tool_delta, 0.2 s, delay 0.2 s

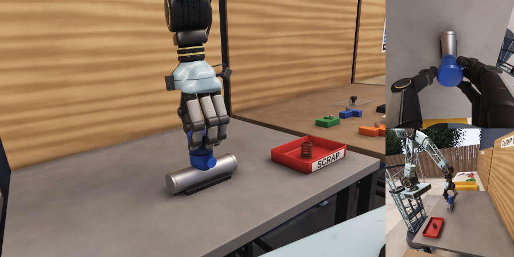R -2 209 600, 1 100 -2, 46 -3 -89, 55, tips 0 -40 175, 30 24 178, 0 39 178, -30 22 177. Camera 329, -3 30 95, 100 9 0

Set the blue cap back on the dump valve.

R501500499500500439517t500492500i500519500m500508500r500522500
